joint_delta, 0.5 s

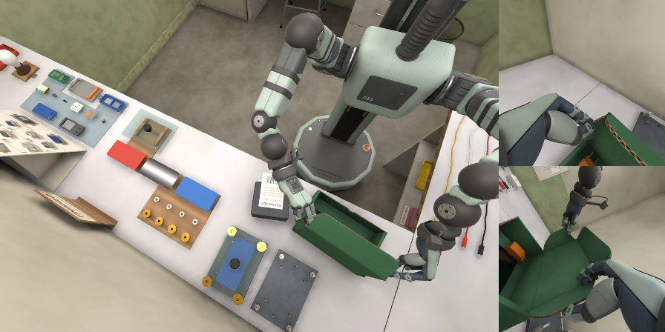R joints 146 13 -6 91 -49 0 -49, 626 -130 172, 53 29 -80, 42 72 55, 44, tips 11 11 104, 20 68 106, 6 68 105, -8 34 55. L joints 125 18 75 68 72 3 41, 670 110 190, 49 -56 -66, -50 -81 31, 0, tips 16 -33 104, 19 -43 106, 5 -46 106, -9 -36 47. Torso joints 561. Base. Camera 740 -191 809, -29 -18 -94, -39 92 -6

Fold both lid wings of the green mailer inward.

R546436543629669736617499t505500500i500500500m499498500r500500500 L498499500495500497499500t508471483i498511496m499516490r500500500 B500500500
